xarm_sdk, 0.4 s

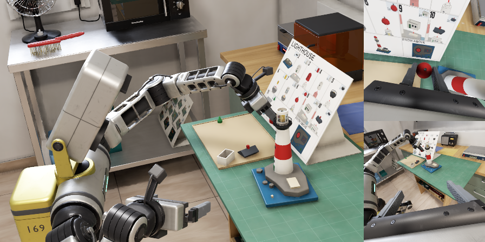R 304 -285 278, 43 80 -42, 89 -46 5, 110. L 618 296 141, 59 6 -81, 10 -100 0, 37. Base. Camera 334 -1180 927, 0 89 -46, 99 -5 -10
right.set_servo_cartesian([304.2, -284.9, 278.3, 173.2, -65.0, 69.0])
right.set_gripper_position(850)
left.set_servo_cartesian([617.8, 296.0, 140.8, 180.0, -36.1, 5.6])
left.set_gripper_position(287)
base.move(0.0, 0.0, 0.0)

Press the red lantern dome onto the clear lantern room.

right.set_servo_cartesian([304.1, -284.9, 278.4, 173.2, -65.0, 69.0])
left.set_servo_cartesian([639.0, 242.6, 222.4, 180.6, -36.2, 0.2])
left.set_gripper_position(5)
base.move(-0.1, -0.1, 0.0)
